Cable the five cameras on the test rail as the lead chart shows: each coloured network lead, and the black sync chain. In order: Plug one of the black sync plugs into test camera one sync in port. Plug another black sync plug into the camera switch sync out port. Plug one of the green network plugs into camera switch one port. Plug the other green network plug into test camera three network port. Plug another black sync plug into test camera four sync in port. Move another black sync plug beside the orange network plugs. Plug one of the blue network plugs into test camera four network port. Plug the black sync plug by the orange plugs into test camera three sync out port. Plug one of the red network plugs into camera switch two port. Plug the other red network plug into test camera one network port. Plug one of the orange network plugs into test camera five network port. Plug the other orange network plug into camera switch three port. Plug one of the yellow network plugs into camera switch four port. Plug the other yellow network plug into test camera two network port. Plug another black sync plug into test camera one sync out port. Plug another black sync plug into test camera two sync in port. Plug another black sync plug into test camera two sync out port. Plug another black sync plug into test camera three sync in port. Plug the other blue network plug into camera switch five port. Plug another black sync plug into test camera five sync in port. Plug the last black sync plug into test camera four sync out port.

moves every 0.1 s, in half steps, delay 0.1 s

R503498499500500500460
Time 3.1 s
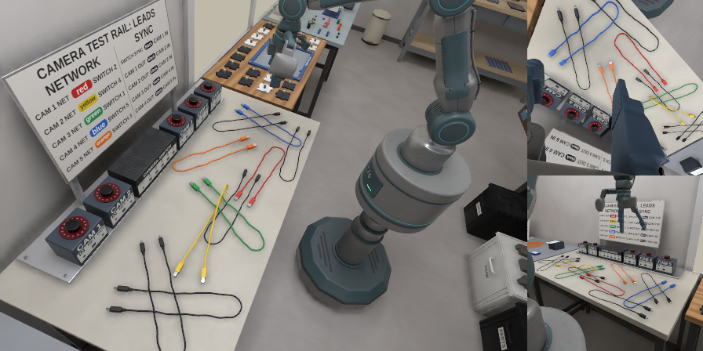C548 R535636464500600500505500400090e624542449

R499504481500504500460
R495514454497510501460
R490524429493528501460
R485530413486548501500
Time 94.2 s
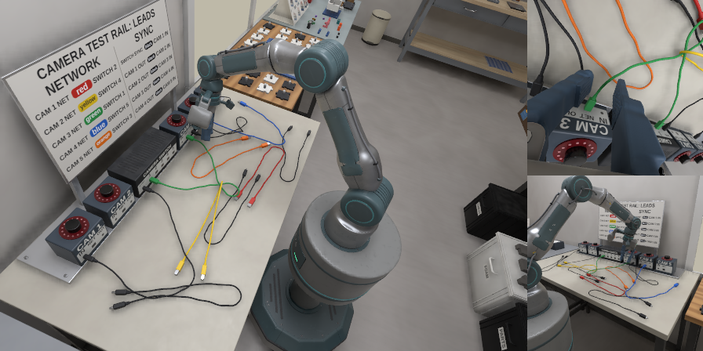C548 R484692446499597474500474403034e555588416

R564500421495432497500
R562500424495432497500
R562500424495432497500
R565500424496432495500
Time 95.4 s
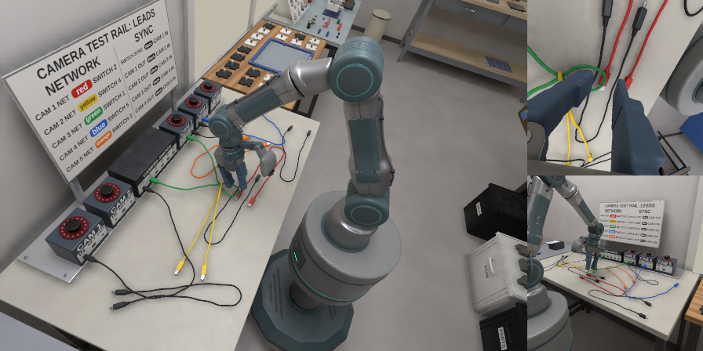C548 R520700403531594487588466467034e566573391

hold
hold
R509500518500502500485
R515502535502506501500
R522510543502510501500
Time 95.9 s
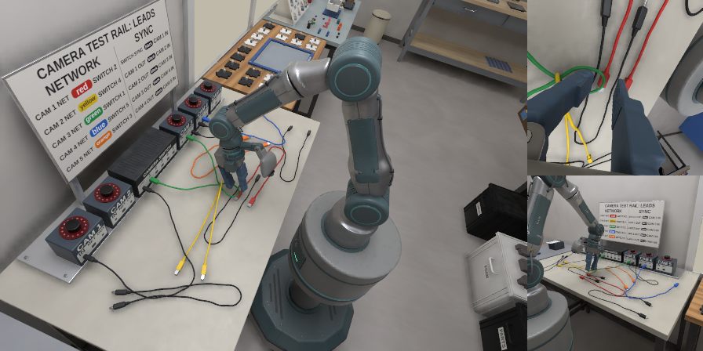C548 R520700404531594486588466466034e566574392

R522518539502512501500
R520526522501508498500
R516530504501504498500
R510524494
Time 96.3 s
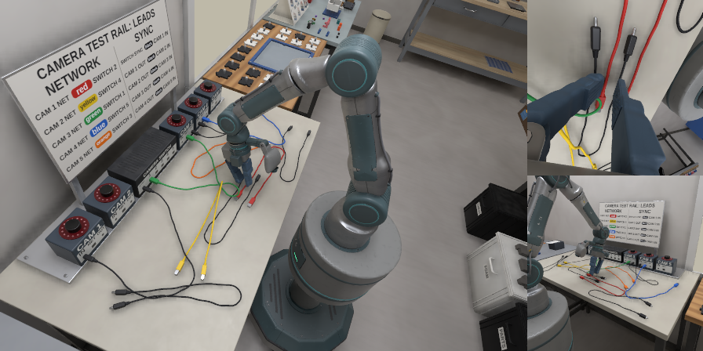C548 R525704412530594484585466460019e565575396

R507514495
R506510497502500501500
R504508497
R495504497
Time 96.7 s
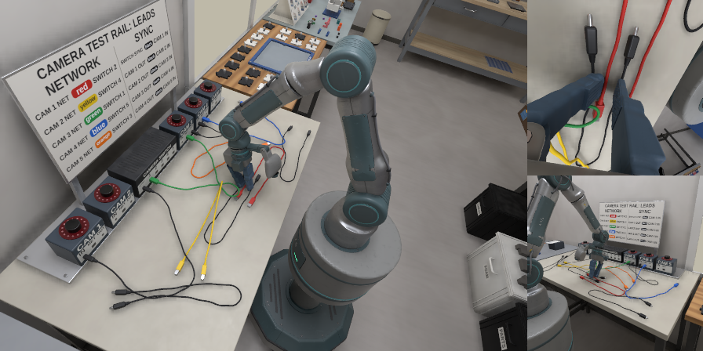C548 R526709411530594485585466459019e564576397

R490504493
R488502485
R490502477
R490502472
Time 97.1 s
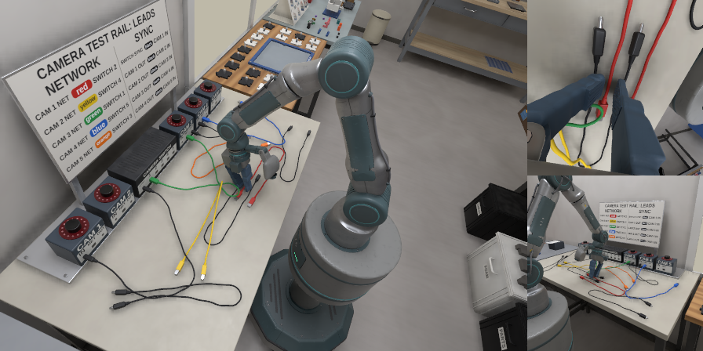C548 R524709410530594485585466459018e562576397

R491502470
R491502470
R492502473
R494504481
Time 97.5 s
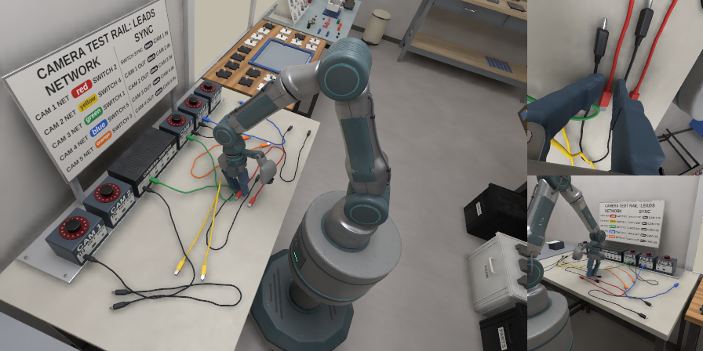C548 R522709405530594485585467459018e561576394

R497506492
hold
R502506496
hold
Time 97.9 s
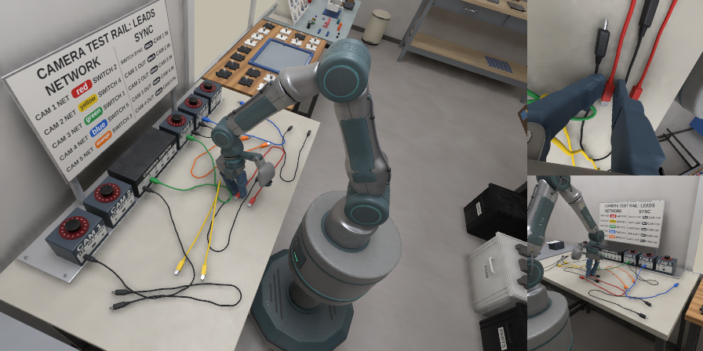C548 R521709403530594485585467459017e561577393

hold
R502504496503500508500
R499504497508500515500
R501502498505500512500
R501502498501500503497
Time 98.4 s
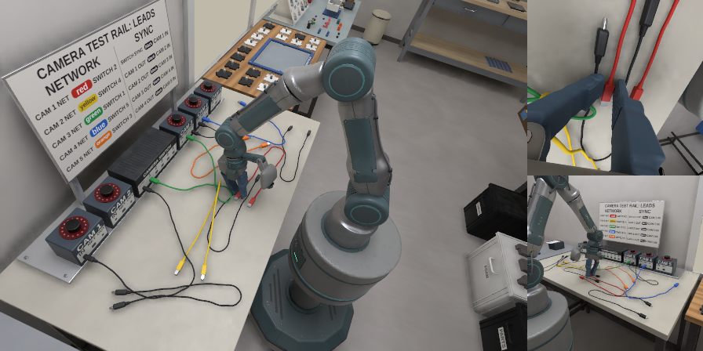C548 R521710403524596488587473458017e564575392

R501502498498500495497
R501502498496500491482
R503500499496500491500
R504500497497500494500
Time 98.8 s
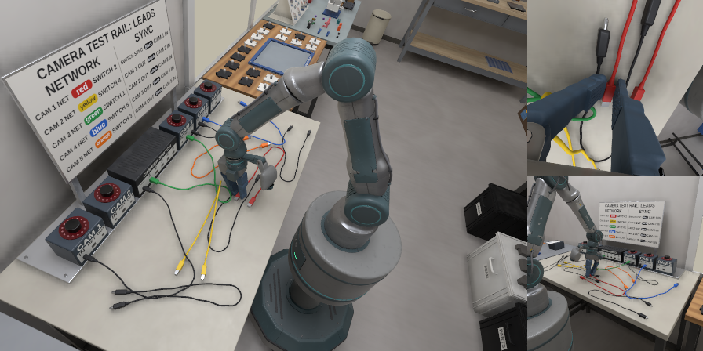C548 R521710403525596487586472458015e563575393

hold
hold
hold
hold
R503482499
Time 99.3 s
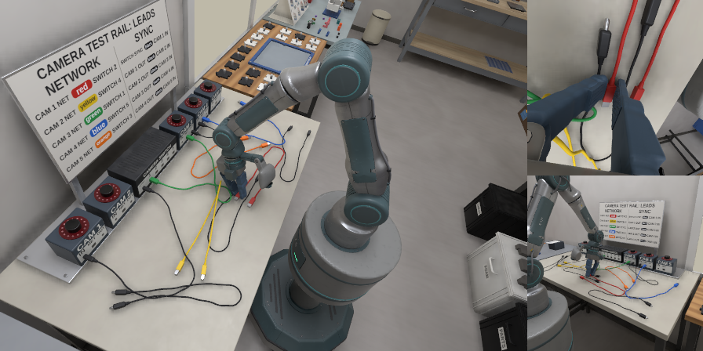C548 R521710403528595486585469458013e561576393

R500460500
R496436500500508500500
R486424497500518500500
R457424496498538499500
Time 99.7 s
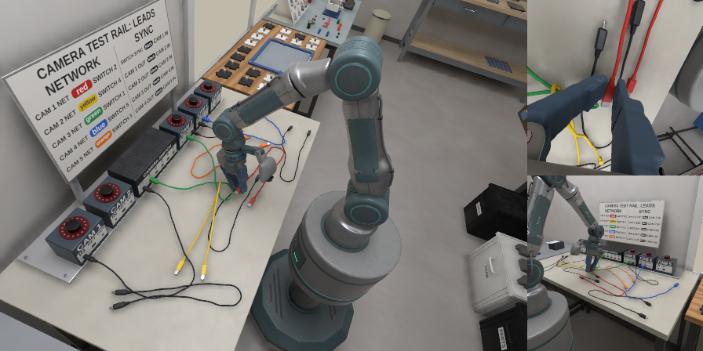C548 R520700403527595485583469454014e566574392

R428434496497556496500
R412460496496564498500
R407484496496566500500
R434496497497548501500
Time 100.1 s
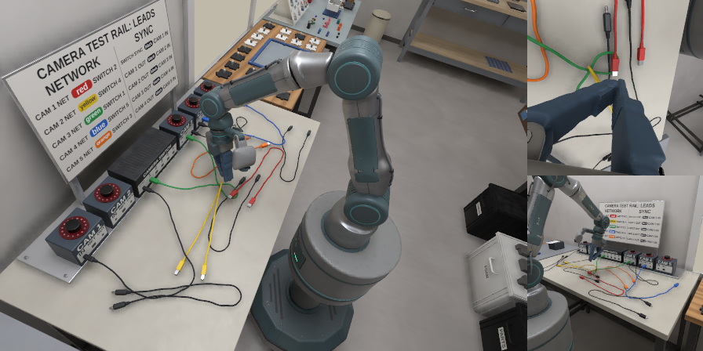C548 R504689402520594474558467425000e566574393

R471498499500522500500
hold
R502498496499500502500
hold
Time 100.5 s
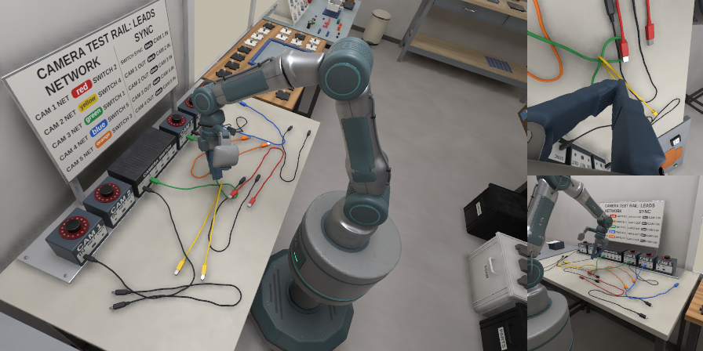C548 R497689402516594470545466417000e562576395

hold
R527514501500488500534
R550530504500474500500
R556534505500458500500
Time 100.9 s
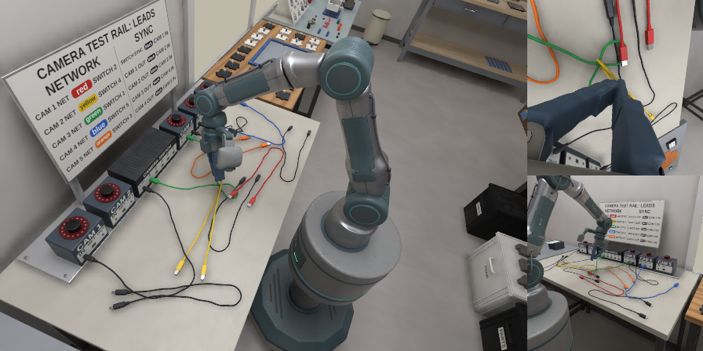C548 R501691402518594471550466421000e563576395

R554530504501448498500
R550530504501456498500
R544526503501474498500
R529514501500488500500
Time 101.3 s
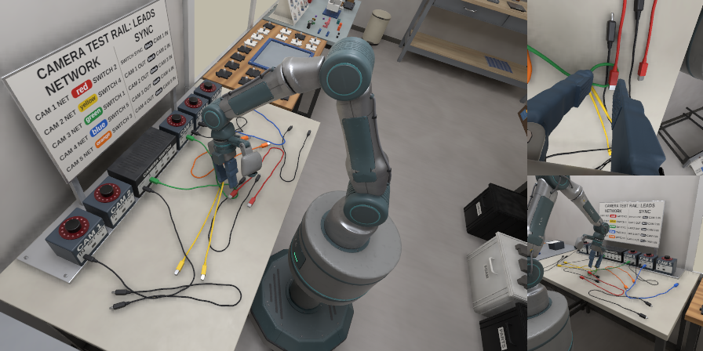C548 R512699403526594478573466441034e563576394

hold
hold
hold
hold
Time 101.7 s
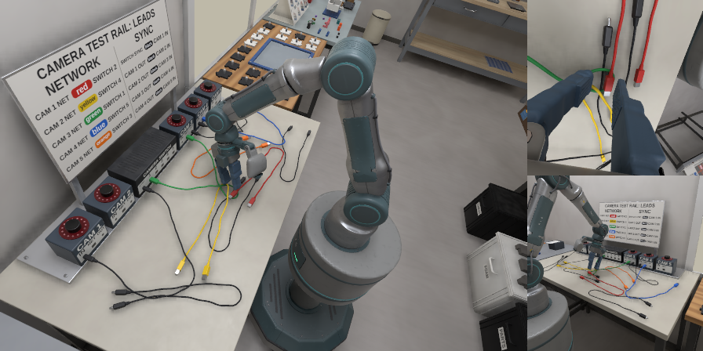C548 R514700404527594479575466443034e563575394

R505510494503498499485
R507522490503496499500
R508526489500496500500
R507522490500496500500
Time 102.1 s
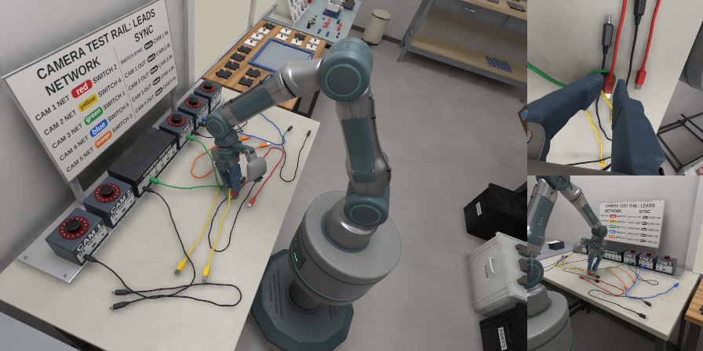C548 R515703403528594480576466444019e562576394

R508518493
R505514494
R505510496
R504512497
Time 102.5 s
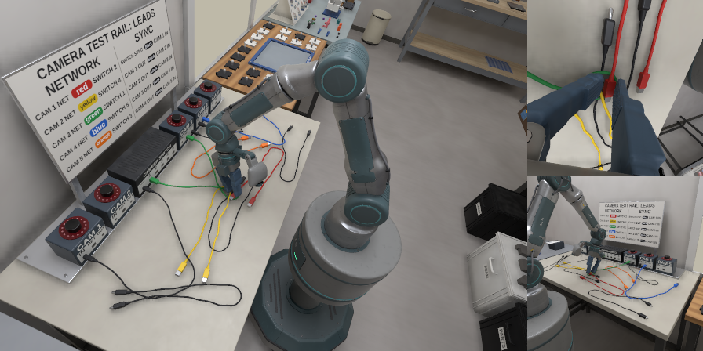C548 R516707401528594481576466445019e560577394

R503512499
R503510499
hold
hold
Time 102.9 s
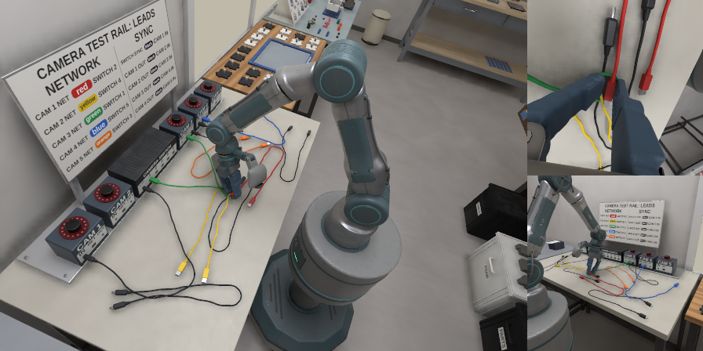C548 R516708402527594481577467445018e559578394

hold
hold
R504508497505500507497
R503510499509500514500
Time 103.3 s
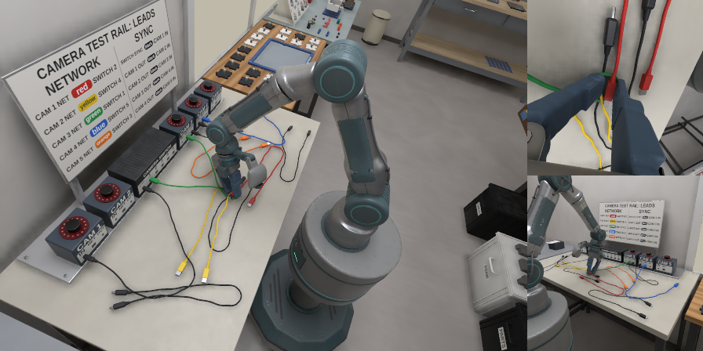C548 R516708402527595482577468445017e559578394

R504510497506500510500
hold
R504508497497500496500
R505508498493500492485
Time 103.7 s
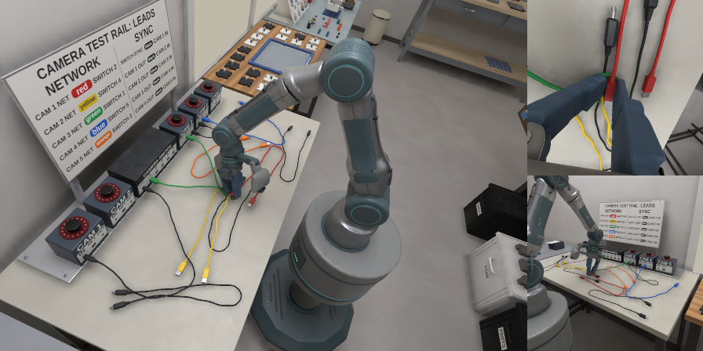C548 R515709402521597485579475444015e562575392

R505508498494500490500
R505508498497500494500
hold
R506508497498500499500
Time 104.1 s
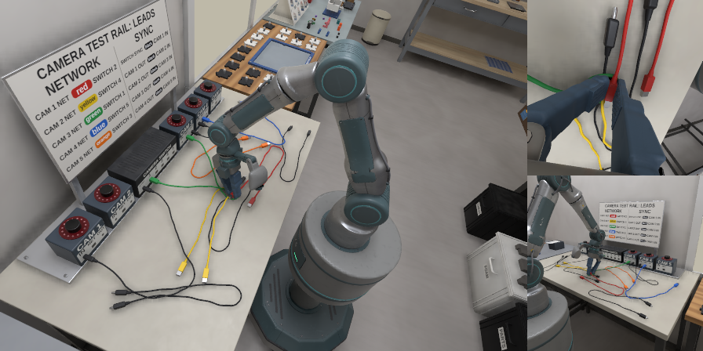C548 R515709402525595482577469444011e560577394

hold
hold
R502506496499522497500
R500504496502542501500
R501504498514532516500
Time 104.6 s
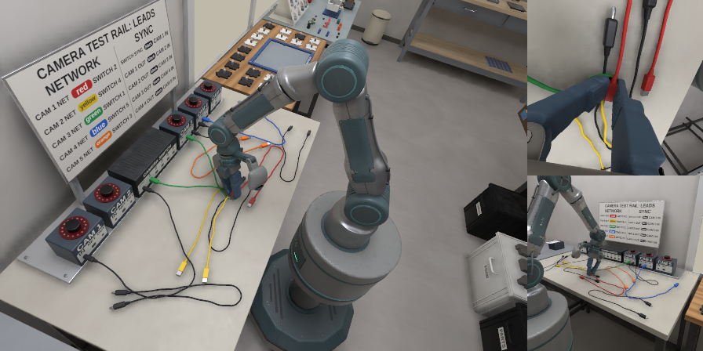C548 R515709402524595481574469440011e560577394

R499504502530514529500
R498502504540504537500
R496500507540500537500
R496500507535500532500
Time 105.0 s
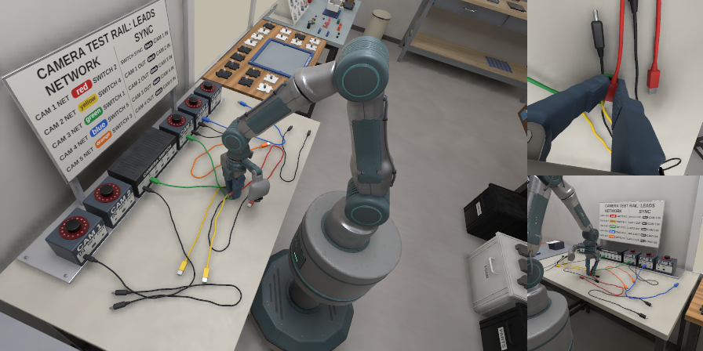C548 R515709402505600496567494426011e570571389

R496500507529500527500
R496498507527500526500
R497498505525500522500
R498498504521500520500
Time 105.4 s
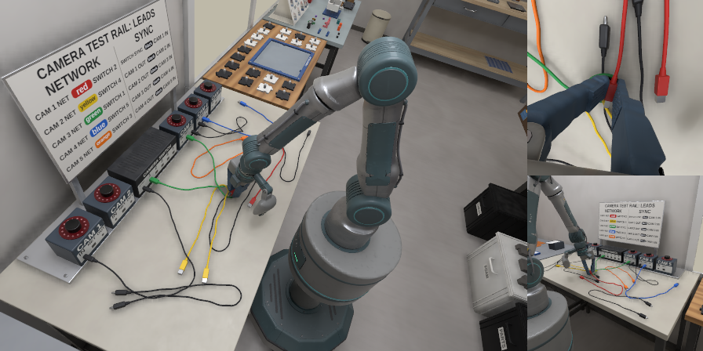C548 R514709403484597519565525428011e578568383

R497498505519500519500
R496498503519500519510
R495498502513500514505
hold
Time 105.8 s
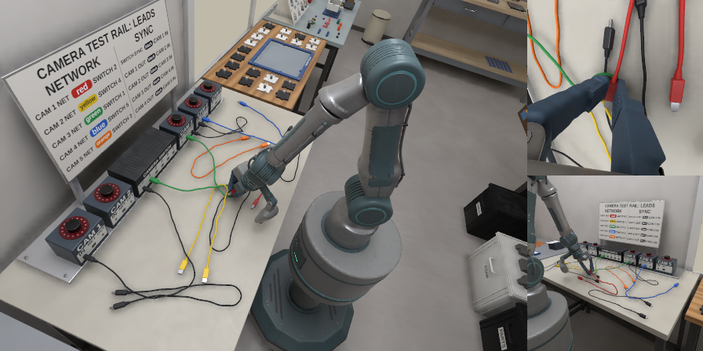C548 R514708404471590533561544434012e579567380

hold
hold
R506500501494500495500
R511502501487500486500
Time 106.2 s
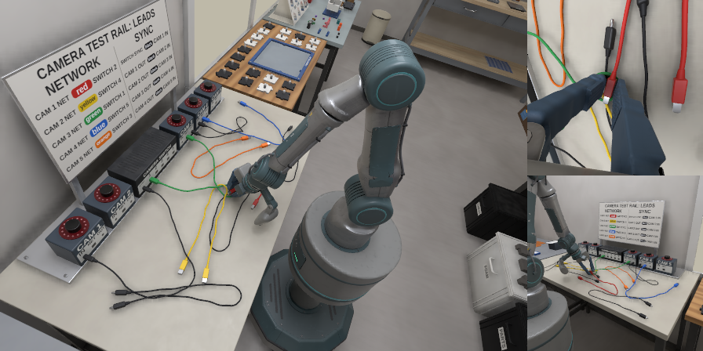C548 R513708404469588535560547435016e578568379

R513502500482500484500
R514502499481500481500
R510504498479500480500
R506504497475500478500
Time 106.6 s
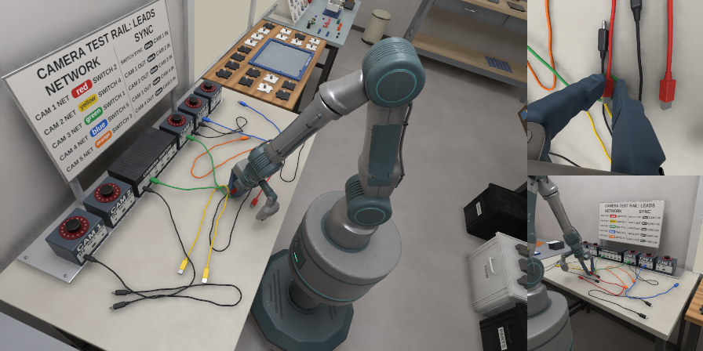C548 R515708403479595524564532430016e580567382

R505504494474500477500
R505506494471500473500
R505506494467500469500
R506504492462500464500
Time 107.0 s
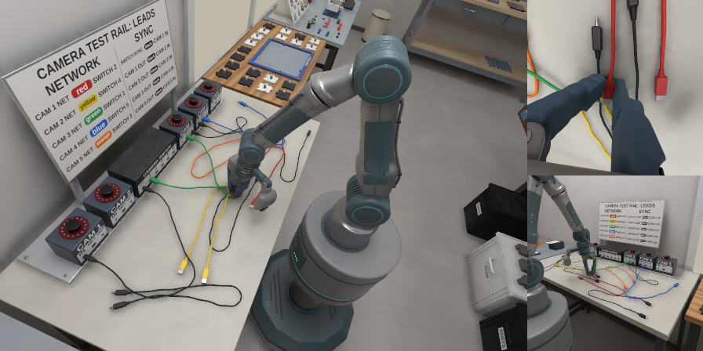C548 R516709403495600506567507426016e575569386

R506500492461500466500
R506498492461500466500
R508496493465500468492
R506502497477500479492
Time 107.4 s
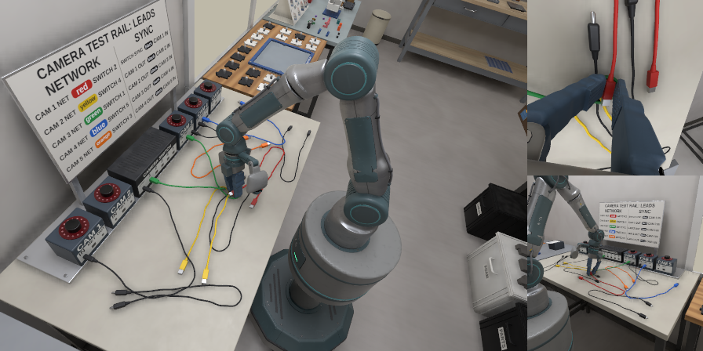C548 R516708402520596479565471430016e563576395

R506506497491500491492
R507508495497500496493
R508508493497500496493
R507506495497500496493
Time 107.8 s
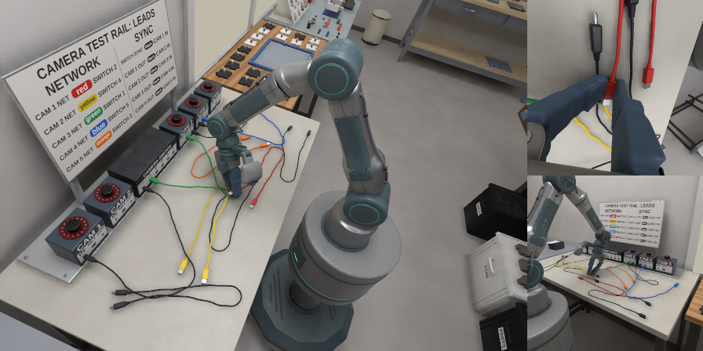C548 R516708402528591470562459433013e558579398

hold
hold
hold
R507488495
R505466496499502497500
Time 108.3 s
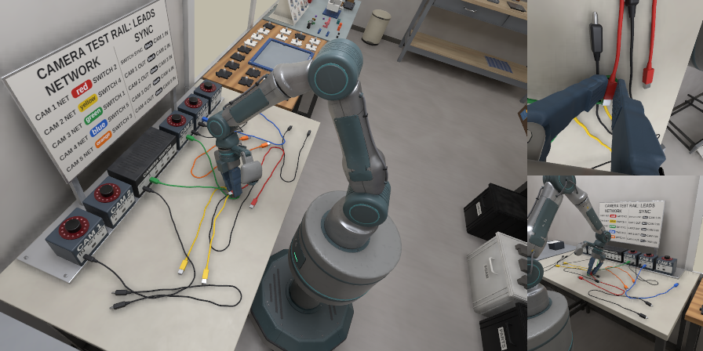C548 R516708402528591470562459433013e558579398

R496442498500508500500
R484424501500516500500
R451426499500532500500
R416440496503546499500
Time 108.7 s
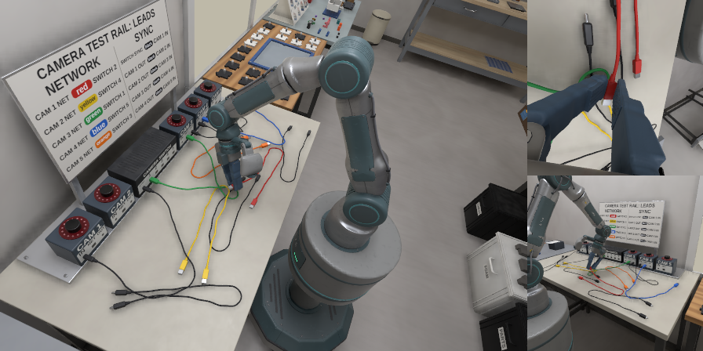C548 R515697402526591468557458429013e564575396

R395464497503558499500
R388486498502564501500
R386496499504566502500
R386500499504566502500
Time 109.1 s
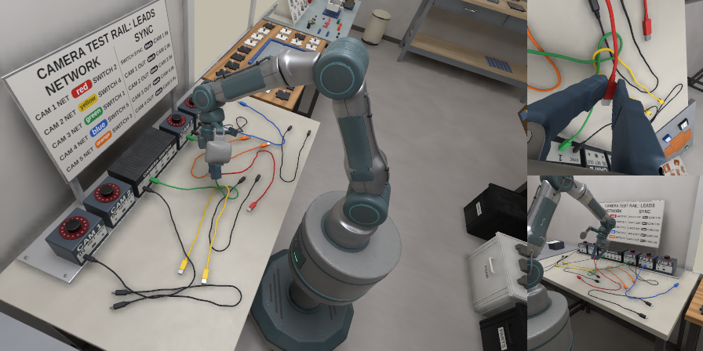C548 R494689402513591462524460412013e559578398

R383504499504564502500
R385514500504558502500
R399530503502546501500
R420542506502530501500
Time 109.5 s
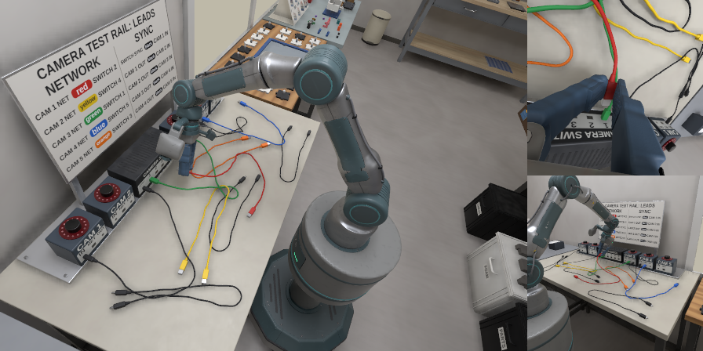C548 R468690402497593462481462409013e550585399

R447546506501516503500
R469540504
R487524502
hold
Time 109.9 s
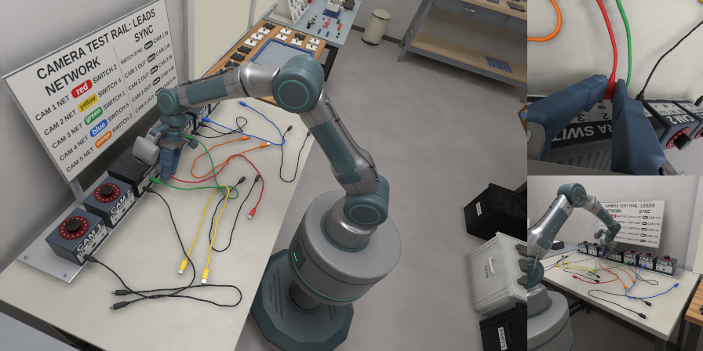C548 R455700404491593463468463413013e540594401

hold
hold
hold
hold
hold
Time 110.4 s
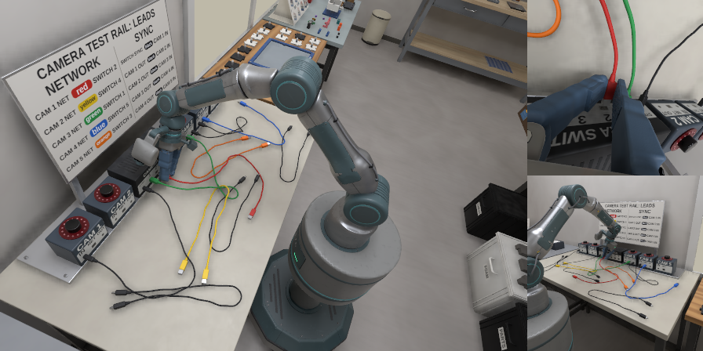C548 R455701404491593464468463413013e540594401

R500498500
R497498501502502501500
R495496502
R493496501
R492498503
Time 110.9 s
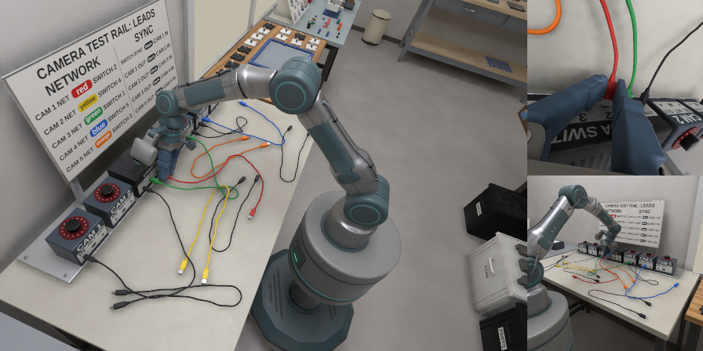C548 R454701405490593464467463413013e540595401

R492498503
R493496501
R492496503
R487496502
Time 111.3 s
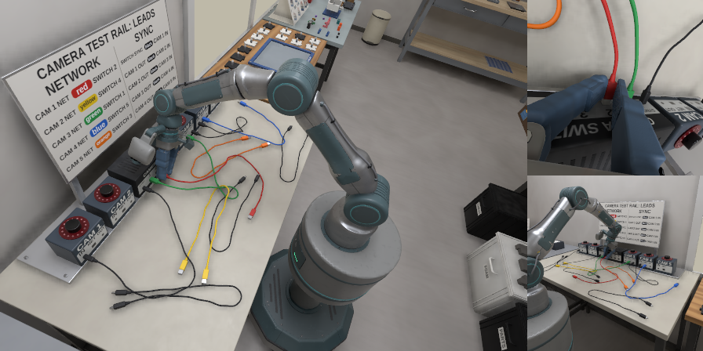C548 R452701405491593464467463413013e538596402

R486496504
R484496505
R484498505
R484498505
